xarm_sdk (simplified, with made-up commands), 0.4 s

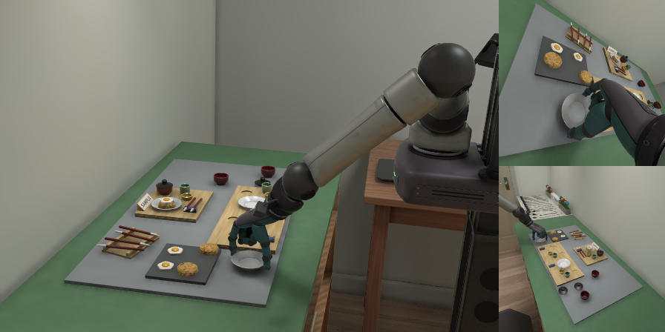R 458 281 34, 0 0 -100, 91 -41 0, 53, tips 15 -1 125, 15 91 126, 6 44 69, -10 40 61, -21 40 55. Base. Camera 211 1467 689, 20 -92 -34, -98 -22 3
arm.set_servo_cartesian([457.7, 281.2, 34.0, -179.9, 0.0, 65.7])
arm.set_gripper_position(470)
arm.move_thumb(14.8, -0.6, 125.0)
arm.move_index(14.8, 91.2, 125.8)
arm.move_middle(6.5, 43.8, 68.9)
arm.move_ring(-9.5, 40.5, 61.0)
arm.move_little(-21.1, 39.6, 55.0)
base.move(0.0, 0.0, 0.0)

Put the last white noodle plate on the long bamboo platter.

arm.set_servo_cartesian([481.6, 222.6, 56.4, -180.1, 0.0, 58.6])
arm.set_gripper_position(337)
arm.move_thumb(14.8, 5.4, 125.6)
arm.move_index(15.0, 85.5, 126.4)
arm.move_middle(6.5, 43.8, 64.5)
arm.move_ring(-10.0, 41.0, 58.2)
arm.move_little(-21.1, 40.2, 52.8)
